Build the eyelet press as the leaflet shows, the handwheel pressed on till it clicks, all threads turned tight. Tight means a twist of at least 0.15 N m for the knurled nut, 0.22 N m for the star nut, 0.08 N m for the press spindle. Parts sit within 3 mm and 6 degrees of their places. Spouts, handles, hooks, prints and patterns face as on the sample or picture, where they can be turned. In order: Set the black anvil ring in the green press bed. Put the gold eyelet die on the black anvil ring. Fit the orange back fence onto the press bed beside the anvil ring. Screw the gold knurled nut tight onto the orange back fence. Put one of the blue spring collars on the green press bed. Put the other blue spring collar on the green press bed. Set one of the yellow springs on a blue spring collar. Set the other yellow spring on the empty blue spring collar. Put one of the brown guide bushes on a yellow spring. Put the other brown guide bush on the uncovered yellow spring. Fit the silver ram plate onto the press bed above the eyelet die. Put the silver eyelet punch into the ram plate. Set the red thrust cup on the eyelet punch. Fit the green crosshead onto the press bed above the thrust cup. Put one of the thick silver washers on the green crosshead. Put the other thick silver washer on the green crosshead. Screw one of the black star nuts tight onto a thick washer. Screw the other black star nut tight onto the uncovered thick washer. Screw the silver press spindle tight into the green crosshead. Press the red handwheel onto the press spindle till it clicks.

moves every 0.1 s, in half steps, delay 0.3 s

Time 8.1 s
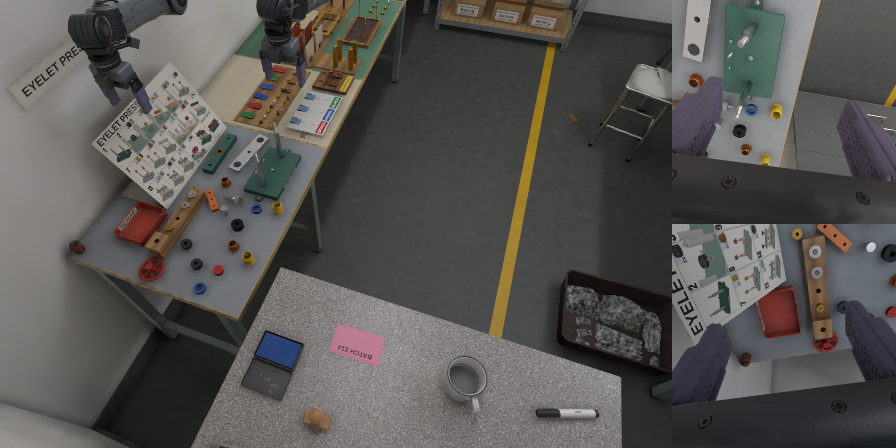C556 R351685478500600500594500465094e367655564 L453692511500600500594500465094e503656585

hold
L501500498
L503500493496502499500
L504498484492506499500
L507496472488512497500
L509494461484516496500
L509492450480520496500
L510488442476524495500
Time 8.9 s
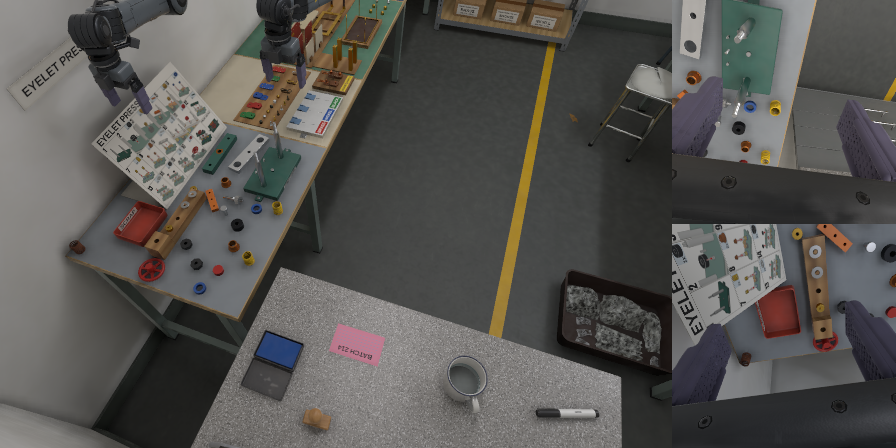C556 R352685478500600500594500465094e367655564 L454692508501600496592498462094e505656582

L511482433472528493500
L511476425469534492500
L508472421466538489500
L505466418466542489500
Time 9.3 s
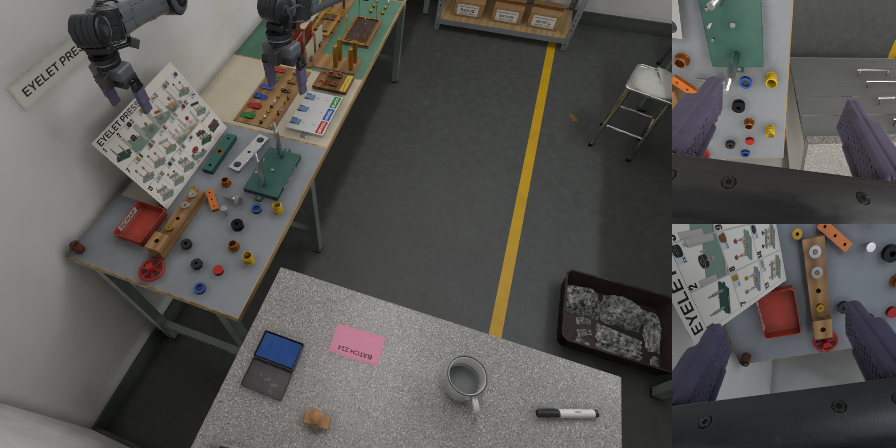C556 R351685478500600500594500465094e367655564 L456690497503598479585487448094e513655575

L501460416465546486500
L497456421465550486500
L498450424465552484500
L492448432467554480500e556456430
